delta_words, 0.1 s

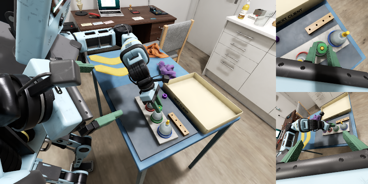R -63 218 221, 51 50 70, 57 41 -71, 110. L 132 519 434, 51 84 -18, -34 0 -94, 27. Base. Camera 638, 5 70 71, 100 -7 0

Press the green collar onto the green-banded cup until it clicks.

R right 0 L down 18 close 27 B500500500
